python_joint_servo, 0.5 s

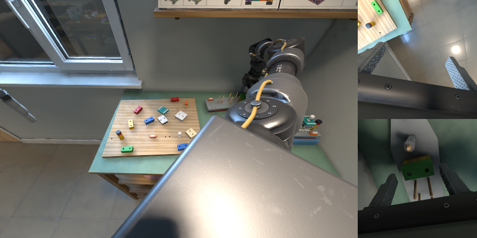R joints 65 91 -96 42 -68 23 0, 179 -858 95, 0 0 -100, -72 70 0, 76. L joints 147 -5 -143 93 -28 55 -169, 518 56 411, 0 0 -100, 0 100 0, 110. Torso joints 831. Base. Head -52 50. Camera 98 -62 662, 39 -50 -77, -79 -62 0
right.servo_j([1.134, 1.589, -1.678, 0.734, -1.190, 0.396, -0.003])
right.gripper.move(0.076)
left.servo_j([2.568, -0.081, -2.493, 1.618, -0.491, 0.952, -2.953])
left.gripper.move(0.110)
torso.move(0.831)
base.move(0.000, 0.000, 0.000)
head.move(-0.908, 0.878)

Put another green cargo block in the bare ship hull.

right.servo_j([1.244, 1.798, -1.501, 1.286, -1.295, 0.189, 0.180])
left.servo_j([2.571, -0.081, -2.495, 1.613, -0.491, 0.959, -2.955])
torso.move(0.828)
